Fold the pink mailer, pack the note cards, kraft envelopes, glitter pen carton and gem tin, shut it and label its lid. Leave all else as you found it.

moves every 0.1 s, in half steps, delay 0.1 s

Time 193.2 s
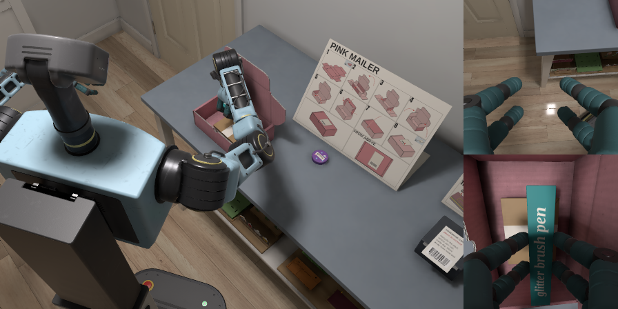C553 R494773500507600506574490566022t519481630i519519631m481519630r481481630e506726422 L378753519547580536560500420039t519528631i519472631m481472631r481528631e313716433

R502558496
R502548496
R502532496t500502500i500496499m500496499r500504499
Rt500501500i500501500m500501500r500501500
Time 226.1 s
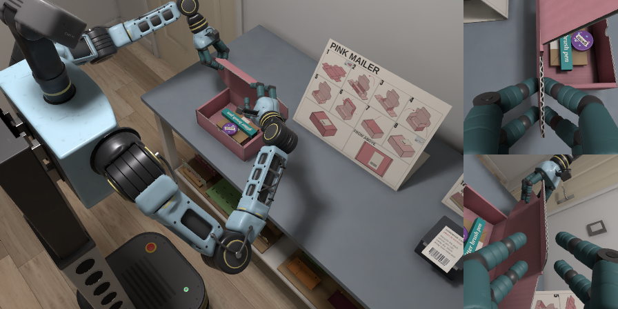C553 R510729477475526593537414534030t518477631i519524631m481523632r481477631e490734360 L482752536541584464426508433000t519505630i519493630m481494630r481506630e390718522

R529494460458512517500t500503500i500496499m500495499r500505499
R539498457448514523500t500508498i500488496m500488496r500512496
R549502467444516523500t500497502i500504502m500506502r500495502
R554510483442516525500t500496501r500494502
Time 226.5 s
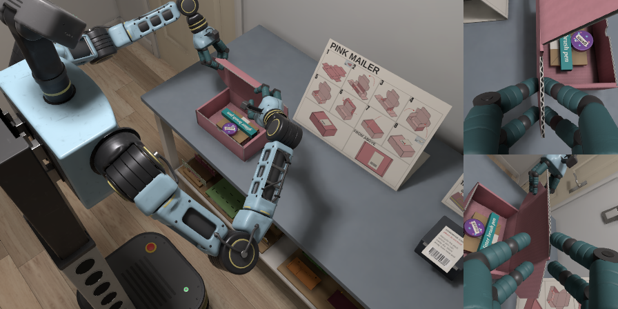C553 R514729472477541588546425547018t518483630i519516629m481515629r481485629e495728357 L482752536541584465426508433000t519505630i519493630m481494630r481506630e390719522

R558516501442516525500
R558520515442516525500
R556520523442516523500
R554520527442516523500
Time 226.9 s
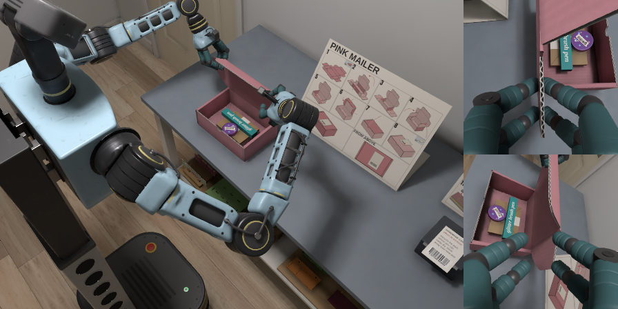C553 R524732471476564573560451563025t518479631i519520631m481520631r481480631e503721366 L482752536541584465426508433000t519505630i519493630m481494630r481506630e390719522

R554520527448514519500
R552520527458512515500
R538528527472508510500t500502500i500496499m500496499r500504499
R516538528t500505498i500491497m500491497r500509497
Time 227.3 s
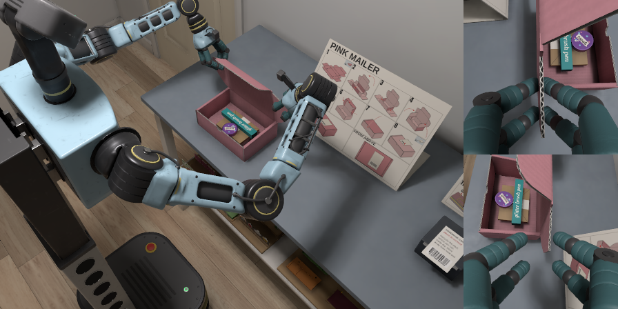C553 R533736475472580553570479568026t518479631i519521631m481521631r481479631e508714383 L482753536541584465426508433000t519505630i519493630m481494630r481506630e390719522

R494550530t500502500i500496499m500496499r500504499
R483556532t500499501i500502501m500502501r500498501
R477558532
R477558534r500496501
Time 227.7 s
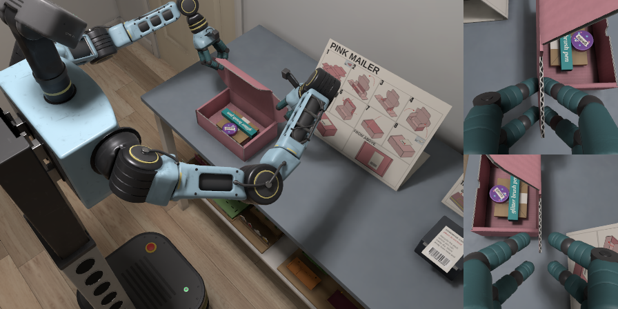C553 R534744480471583548571485568019t518481631i519516630m481516630r481484630e508713391 L482752536541584465426508433000t519505630i519493630m481494630r481506630e390719522

R480548528500500500500t500505500i500496500m500496500r500504500
Ri500495500m500495500
R492512506t500506500i500495500m500495500 Lt500475484r500466474
Rt500506500i500495500m500495500r500504500
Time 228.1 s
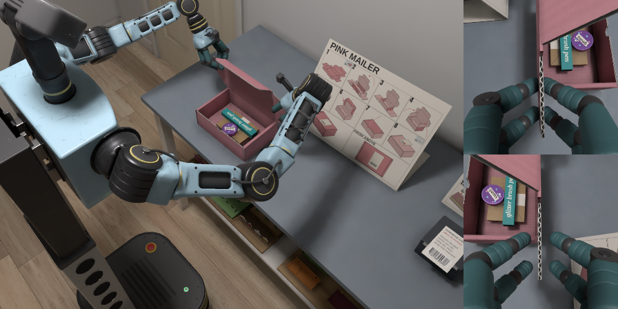C553 R531752485471583548571485569015t518484631i519515631m481515631r481485631e506716394 L482753536541584464426508433000t519505630i519493630m481494630r481506630e390719522

R498500498t500506500i500495500m500495500r500504500
Rt500506500i500495500m500495500r500504500
Rt500506500i500495500m500495500r500504500
Rt500506499i500495500m500495500r500504500
